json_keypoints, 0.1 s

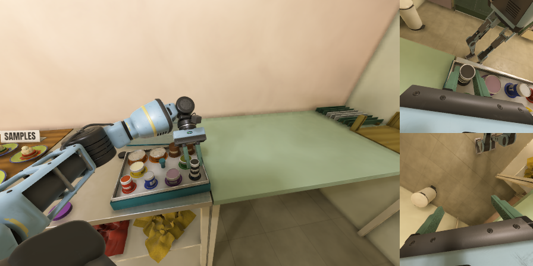R 340 -369 337, 0 0 -100, 0 100 0, 110. L 515 237 97, -50 -51 -69, -72 70 0, 31. Base. Head 30 32. Camera 212 44 449, 74 42 -53, 49 -87 0
{"right": {"points": [339.6, -368.8, 456.8, 339.6, -433.7, 336.7, 339.5, -303.7, 336.9]}, "left": {"points": [575.1, 299.1, 180.7, 496.6, 254.9, 97.6, 532.9, 219.7, 97.3]}, "base": [0.0, 0.0, 0.000], "head": [0.516, 0.562]}

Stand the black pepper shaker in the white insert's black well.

{"right": {"points": [339.6, -368.9, 456.8, 339.6, -433.7, 336.7, 339.5, -303.7, 336.8]}, "left": {"points": [575.2, 299.1, 178.8, 498.0, 253.5, 95.6, 531.5, 221.1, 95.4]}, "base": [0.0, 0.1, 0.000]}
